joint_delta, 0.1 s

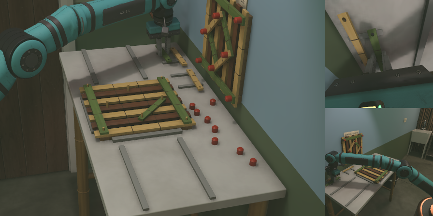R joints -8 51 38 3 83 -64, 1119 162 20, 11 7 -99, -95 31 -9, 17. Camera 56 -1249 853, 52 68 -52, 81 -58 4

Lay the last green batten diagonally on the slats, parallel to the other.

R500501497500502500483
